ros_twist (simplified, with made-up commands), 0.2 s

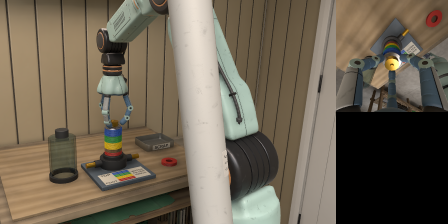R 441 -166 996, 0 -1 -100, -98 18 0, 41, tips 0 -28 147, 25 14 147, -24 14 147. Base. Camera -232 549 1275, 53 -81 -24, -83 -55 4

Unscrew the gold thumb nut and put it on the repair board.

twist: {linear: {x: 0.000, y: 0.000, z: 0.000}, angular: {x: 0.00, y: -0.01, z: -0.03}}
gripper: {position: 0.041}
thumb: {thumb_x: 0.000, thumb_y: 0.000, thumb_z: 0.000}
index: {index_x: 0.000, index_y: 0.000, index_z: 0.000}
middle: {middle_x: 0.000, middle_y: 0.000, middle_z: 0.000}
cmd_vel: {linear: {x: 0.000, y: 0.000}, angular: {z: 0.00}}
